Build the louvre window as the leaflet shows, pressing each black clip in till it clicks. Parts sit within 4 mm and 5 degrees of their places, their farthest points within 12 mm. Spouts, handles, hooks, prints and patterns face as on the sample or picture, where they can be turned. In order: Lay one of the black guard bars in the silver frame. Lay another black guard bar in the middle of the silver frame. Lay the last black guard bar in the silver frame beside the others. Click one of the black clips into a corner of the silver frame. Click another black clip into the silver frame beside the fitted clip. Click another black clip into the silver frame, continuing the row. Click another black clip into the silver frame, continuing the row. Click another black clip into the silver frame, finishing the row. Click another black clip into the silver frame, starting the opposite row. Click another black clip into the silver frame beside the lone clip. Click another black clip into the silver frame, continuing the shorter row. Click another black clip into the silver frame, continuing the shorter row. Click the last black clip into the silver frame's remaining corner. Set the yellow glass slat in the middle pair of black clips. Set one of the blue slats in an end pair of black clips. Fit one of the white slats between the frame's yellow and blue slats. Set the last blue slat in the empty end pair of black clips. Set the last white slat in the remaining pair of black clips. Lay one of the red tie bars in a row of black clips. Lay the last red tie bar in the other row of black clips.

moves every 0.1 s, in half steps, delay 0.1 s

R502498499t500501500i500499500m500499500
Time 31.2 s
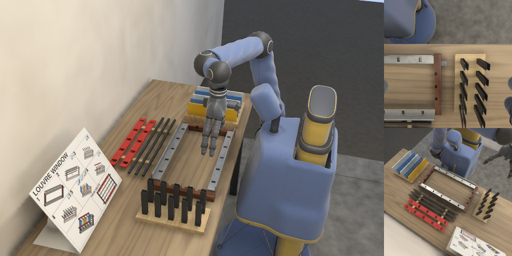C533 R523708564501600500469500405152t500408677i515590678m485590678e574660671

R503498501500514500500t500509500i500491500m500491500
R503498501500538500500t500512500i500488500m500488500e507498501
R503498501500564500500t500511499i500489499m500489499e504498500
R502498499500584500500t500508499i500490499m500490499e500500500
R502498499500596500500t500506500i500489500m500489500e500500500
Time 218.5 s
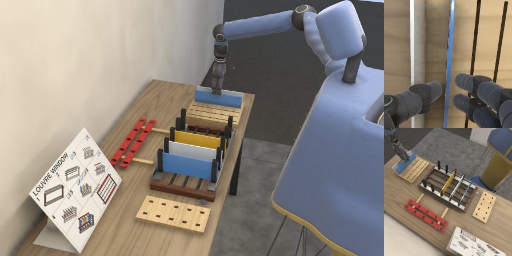C533 R541770764501600499474499404014t500481676i515518678m485517678e631644715

R501524497t500505500i500495500m500495500
R501512497t500505500i500495500m500495500
R501506497t500499500i500495500m500499500
Rt500499500i500495500m500501500
R501502497t500507497i500496498m500495498
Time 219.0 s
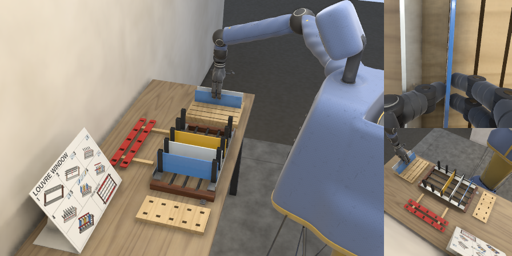C533 R541776764500600499474499404002t500486677i515511678m485511678e630647715

Rt500521491i500488494m500485494
Rt500530483i500480489m500477489
Rt500531482i500477488m500475488
Rm500475487
R501492497
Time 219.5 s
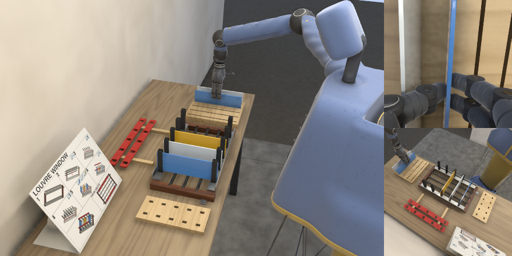C533 R541777764500600499474499404000t500489676i515510677m485510678e630647715

R501476497
R500452496
R499422494e504468496
R500400487e508456494
R493404459e508458494
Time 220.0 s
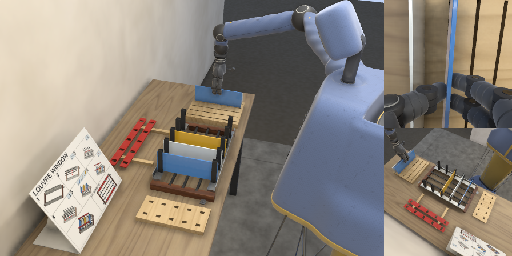C533 R541767764500600499474499404000t500489676i515510677m485510678e632643715

R484422428500500500500e508462494
R477442406
R475448403
R476454400497500499500
R477456397e496484496
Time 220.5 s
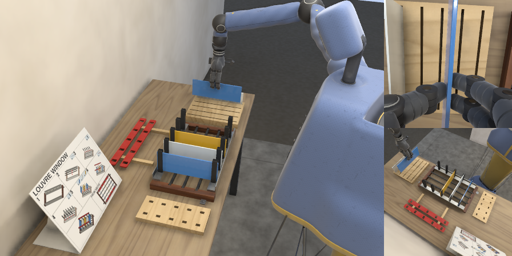C533 R536750744500600500474500404000t500489676i515510677m485510678e637633714

R476458395e493482495
R477456397496500502500e490482494
R477454397e487480493
R477456397e478464487
R474456396497498499500e471456483
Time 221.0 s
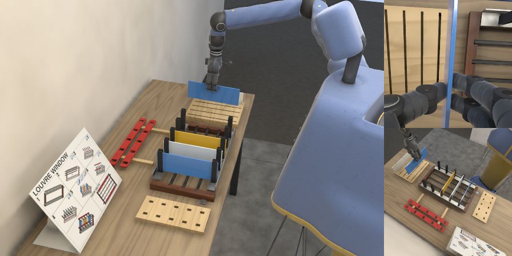C533 R531741721499600498474498404000t500489676i515510677m485510678e637627712

R475456398e471462483
R476458400e476474488
R479464405496500500500e477480489
R482472415
R485484431
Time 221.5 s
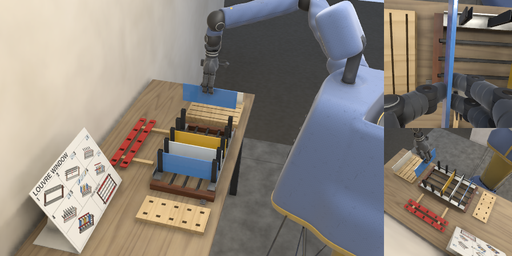C533 R524731696499600497474497403000t500489676i515510677m485510678e630617708

R491506455
R497524481
R499520494
hold
hold
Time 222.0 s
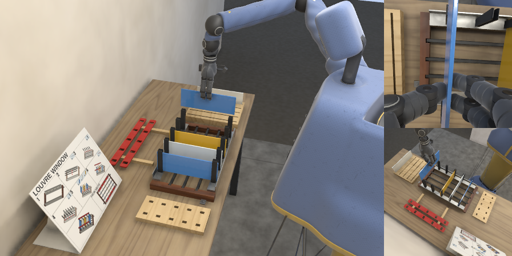C533 R522734686499600496474496403000t500489676i515510677m485510678e626618708

hold
hold
R499506498498500501500
R498516501494500501500
R498518501
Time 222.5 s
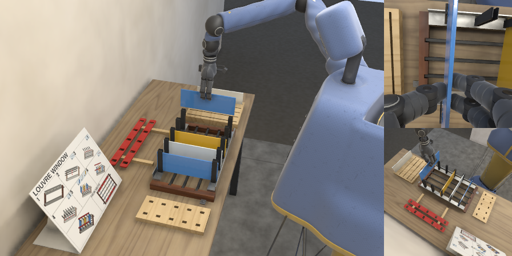C533 R522735686499600495474495403000t500489676i515510677m485510678e626619708

R499514498
R500518496
R500526496e490516503
R500542496e488520504
R499556498
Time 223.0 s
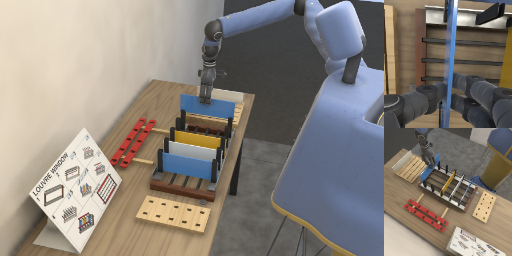C533 R522741686499600493474493404000t500489676i515510677m485510678e625623709

R501564497
R501564497
R501558497
R501550497e487530505
R501536497
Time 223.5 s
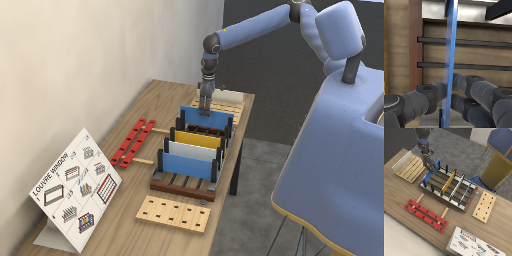C533 R521759687499600493474493404000t500489676i515510677m485510678e622632711

R500526496
R501518497
R503512496
hold
Rt500529484i500476488m500474487
